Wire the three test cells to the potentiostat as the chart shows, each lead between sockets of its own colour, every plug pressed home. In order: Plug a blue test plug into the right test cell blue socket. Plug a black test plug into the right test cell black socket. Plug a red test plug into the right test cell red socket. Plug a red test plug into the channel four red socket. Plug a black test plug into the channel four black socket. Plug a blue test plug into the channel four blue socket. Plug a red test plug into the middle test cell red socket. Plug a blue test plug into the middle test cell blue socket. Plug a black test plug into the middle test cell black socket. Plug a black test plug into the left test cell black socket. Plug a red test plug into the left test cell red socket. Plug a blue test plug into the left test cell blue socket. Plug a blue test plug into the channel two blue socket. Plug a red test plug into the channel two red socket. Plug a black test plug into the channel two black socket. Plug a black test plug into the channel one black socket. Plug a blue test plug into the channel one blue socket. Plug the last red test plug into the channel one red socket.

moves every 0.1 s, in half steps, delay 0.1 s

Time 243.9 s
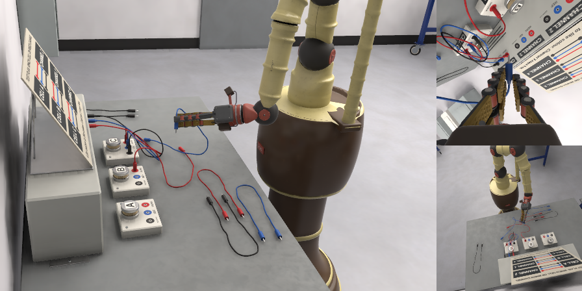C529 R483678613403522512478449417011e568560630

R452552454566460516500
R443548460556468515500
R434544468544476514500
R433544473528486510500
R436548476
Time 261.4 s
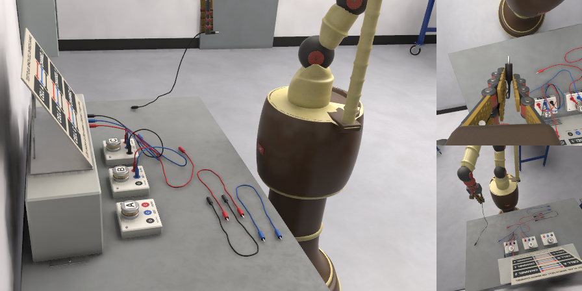C529 R502624699508600503517502401011e595532680

R534494414510420492500
R534494414515408492500
R532494411515400492500
R532494411515396490500
R534494414520396489500
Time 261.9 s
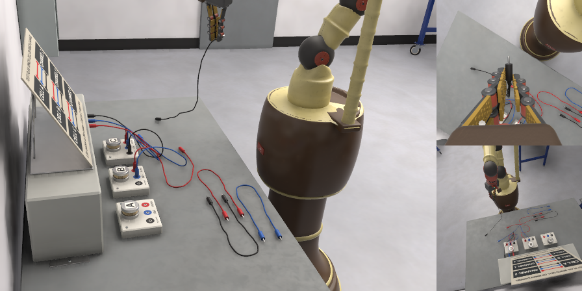C529 R510623675504597523583509445011e606531680

R531494415520396487500
R531496415523396485500
R529496415525398486500
R532494413527400485500
R532494413529400485500
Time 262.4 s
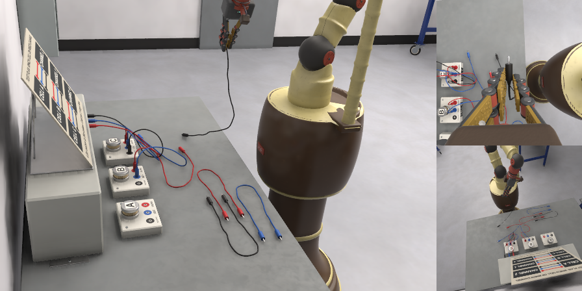C529 R518622651483590540592499539011e609532685

R530496413533400486500
R530494413534402489500
R530494413536404489500
R532496413540406490500
R530498413543408493500
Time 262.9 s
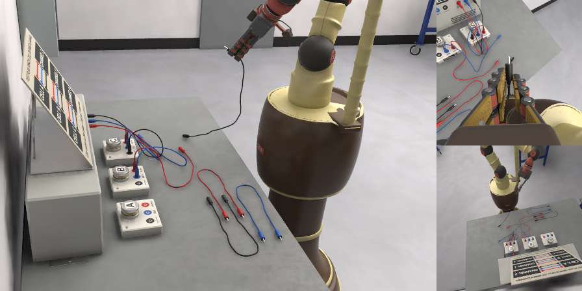C529 R526621627454579540525468591011e604531687

R524504411545410496500
R510518416546416498500
R496536422549422501500
R477554440551430503500
R459566460550440505500
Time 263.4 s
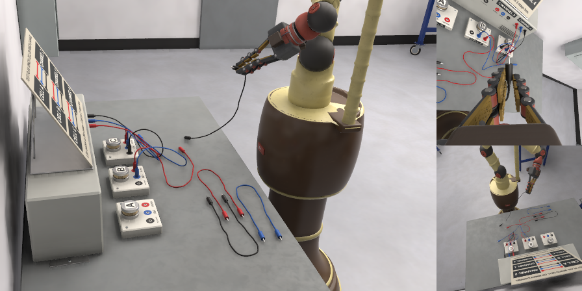C529 R529627605429565527460431561011e600531677

R449570482552446506500
R446572494554450506500
R445570497556452509500
R445572497558454509500
R445572497559456510500
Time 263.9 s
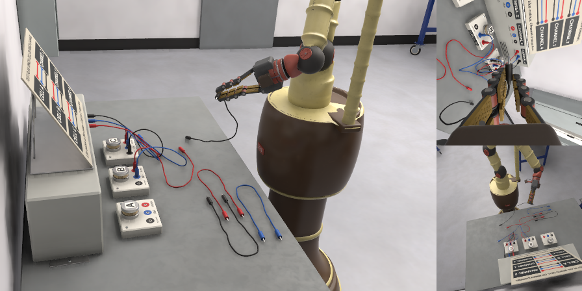C529 R514646600415549519450414497011e594536658

R445572497561460512500
R445572497561462512500
R442572499563462513500
R442572499564462515500
R443572497564464515500
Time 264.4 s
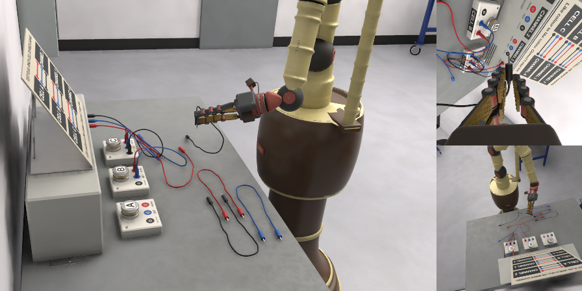C529 R498666599406531510470431435012e583548636

R442568493564466517500
R439564490564468517500
R435562487561472519500
R432558484557474518500
R429554479548478515500
